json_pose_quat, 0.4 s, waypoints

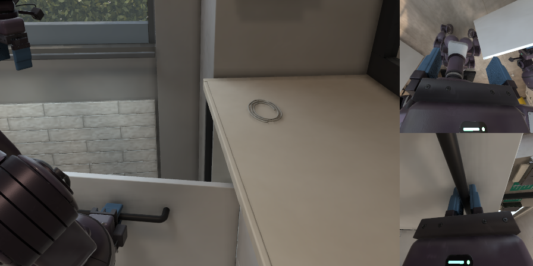R 436 -397 788, 84 54 -8, 7 4 100, 16. L 457 -28 1064, 0 0 -100, 0 -100 0, 94. Camera 9 -978 1372, 69 55 -47, 63 -78 1
{"right": {"position": [0.436, -0.397, 0.788], "rotation": [0.325, 0.353, 0.645, 0.595], "gripper": 0.016}, "left": {"position": [0.457, -0.028, 1.064], "rotation": [0.001, 1.000, 0.001, 0.000], "gripper": 0.094}}

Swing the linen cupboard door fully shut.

{"right": {"position": [0.447, -0.400, 0.790], "rotation": [0.333, 0.360, 0.639, 0.593], "gripper": 0.000}, "left": {"position": [0.458, -0.029, 1.063], "rotation": [0.000, 1.000, 0.001, -0.001]}}
